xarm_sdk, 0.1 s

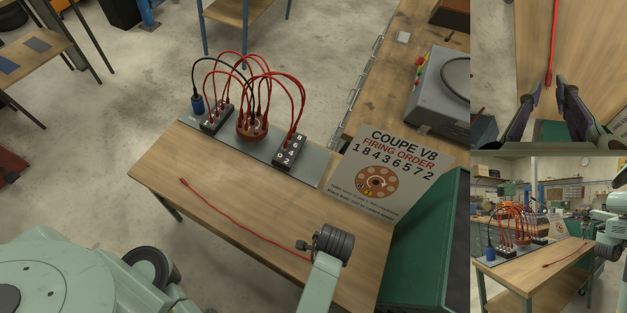R 524 -400 64, 4 -21 -98, 98 19 0, 27. Base. Camera 320 -214 851, 42 27 -86, 53 -85 -1
arm.set_servo_cartesian([524.0, -400.1, 63.8, 179.8, 12.1, 101.1])
arm.set_gripper_position(190)
base.move(0.0, 0.0, 0.0)

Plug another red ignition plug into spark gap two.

arm.set_servo_cartesian([524.8, -399.5, 54.8, 180.3, 12.3, 98.7])
